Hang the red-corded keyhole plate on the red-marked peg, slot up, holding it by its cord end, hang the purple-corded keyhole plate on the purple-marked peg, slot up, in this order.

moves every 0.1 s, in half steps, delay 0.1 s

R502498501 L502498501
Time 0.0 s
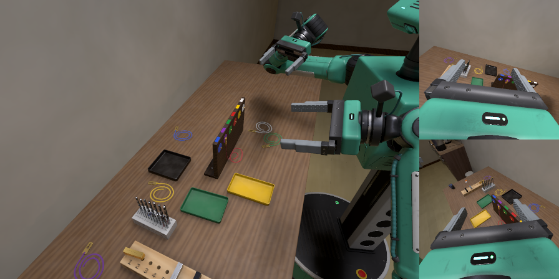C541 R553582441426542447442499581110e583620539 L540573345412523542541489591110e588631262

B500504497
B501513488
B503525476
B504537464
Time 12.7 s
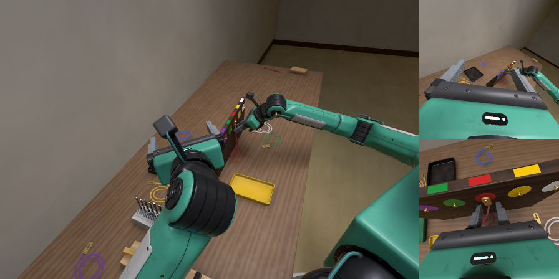C541 R525657450437572529542500591032e648645421 L483573341477523595596489526110e449631251

R504496498
R515494493
R529490487500500500538
R539482484
R544474480
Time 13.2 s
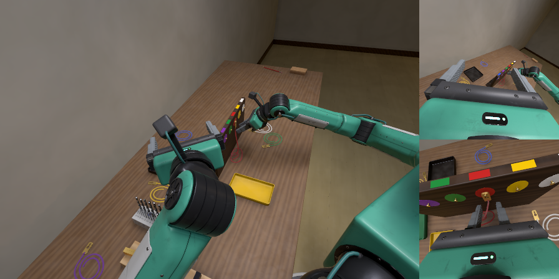C541 R529655448437572529542500591044e650645422 L483573341477523595596489526110e449631251

R551466478
R556462474
R548466478
R533474485
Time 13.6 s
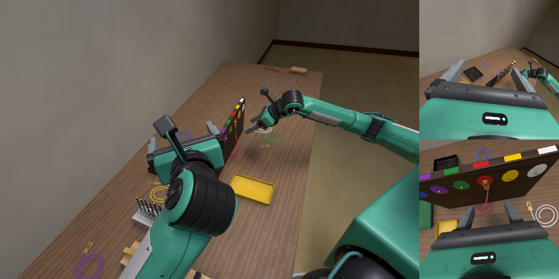C541 R539649443437571530542500591070e659643422 L483573340477523595596489526110e449631251

R517486493
hold
hold
hold
R519474504500504500500 L478518499496488499460
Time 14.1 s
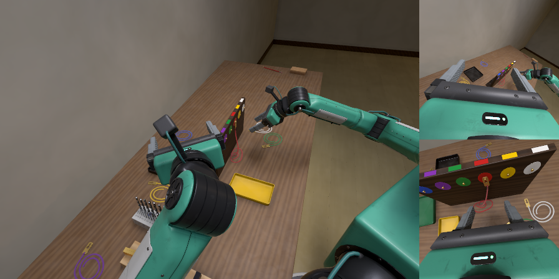C541 R542646442437572529542500591070e663642422 L483573341477523595596489526110e449631251

R539446511500510500500 L451540499490474497500
R559418518502518501500 L432560498484460495500
R575406523500522503500e540452509 L428572494478452494500
R596412531502526504500e558452502 L427574491472450487500
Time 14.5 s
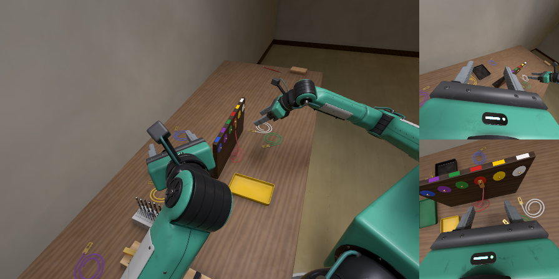C541 R547639443438572532546500589070e666637423 L476578341466528590592490538072e449631246

R610428536503530502500e574458494 L431570492470450483500e489466512
R621448541502530501500 L438564494469450478500e484452515
R627462540500530503500 L441562492472452474500e487450518
R631474541503530502500 L445560490474452471500e489454519
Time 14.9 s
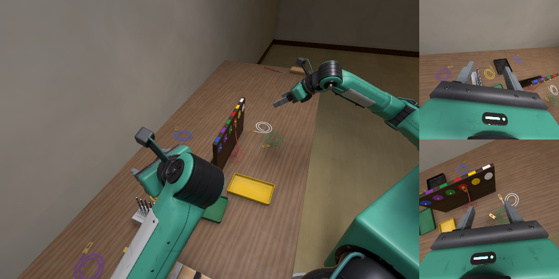C541 R571621451445569547565500576070e682628422 L459596340441551562569492572070e448623246

R632482539503530502500 L447558488475452470500e491460523
R629486540502528501500 L448556490478452469500e492464524
R620488535502524501500 L450556491484452468500e494468518
R596490528502518501500 L449558492488450469500e495468511
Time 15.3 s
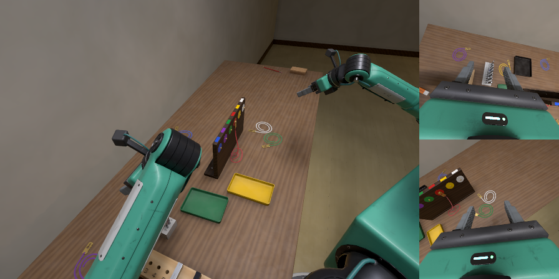C541 R598617459455568559579500561070e704622413 L447608338438573529538495592070e446615250

R566492518500512500500 L447560491492448474500e497468508
R533494509 L443560493495444479500e497480515
L440564494499442484500e497488520
R501502498501500498500 L438564494500442493500e497496520
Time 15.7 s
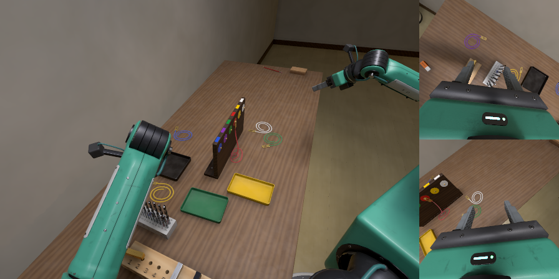C541 R613615464460567563585500553070e716617405 L435621337449586502499497600070e445608252

L436560496499442502500e497488525
L438562494497440508500e495480534
L436560496493440512500e495480544
Re495502504 L434560496491442513500e498478553
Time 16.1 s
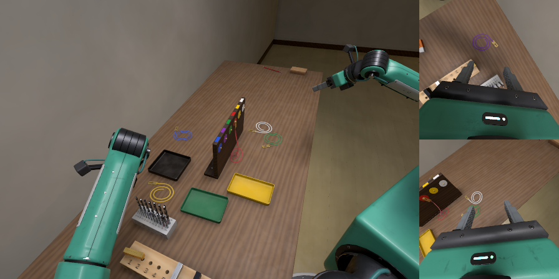C541 R613616464461567563585499553070e716617405 L422635336454587479457499590070e444606257

L434562496489444515500e501476563
L435566495489444512500e503478571
L436566496491446509500e505488578
L441568499495450504500
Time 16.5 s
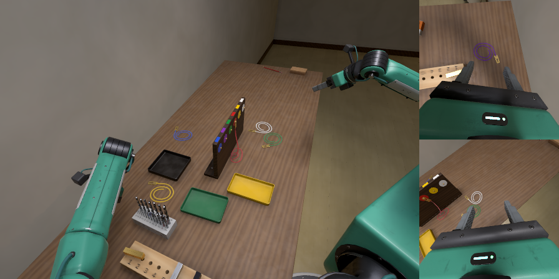C541 R613616464461567563585499553070e716617405 L407649335462580454423500564070e444601269

L447570501499454502500
L454574501503462500500
L460576501506470499500
L469566502504482498500
